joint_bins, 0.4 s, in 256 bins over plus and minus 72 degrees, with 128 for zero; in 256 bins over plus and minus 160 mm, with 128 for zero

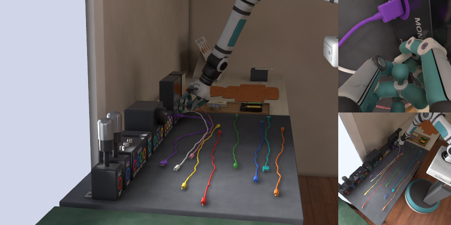R joints 19 63 91 -76 -10 131, 702 -179 41, 50 0 -87, 27 -95 15, 25, tips 0 16 122, 25 -8 147, 14 21 147, 16 -12 100, 23 8 77. Torso joints 813. Base. Camera 359 1984 519, 19 -96 -21, -98 -19 0

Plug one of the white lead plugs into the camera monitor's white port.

129 127 131 124 128 130 55 128 128 128 128 128 128 128 128 128 128 128 128 128 128 128 128 128 128 128
